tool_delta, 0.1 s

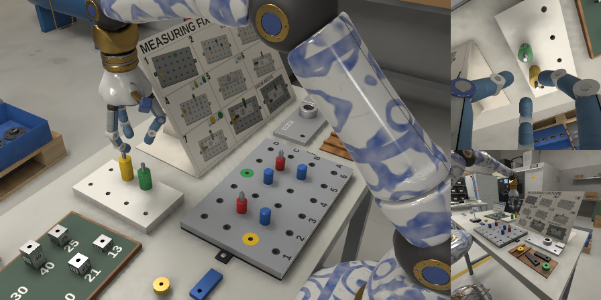R -176 465 665, 1 100 -1, -100 1 -4, 35, tips 0 -26 146, 22 13 146, -22 13 146. Base. Camera 593, 0 60 80, 100 1 0

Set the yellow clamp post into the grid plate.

R488525511499499500501t500500500i500500500m500500500 B500500500
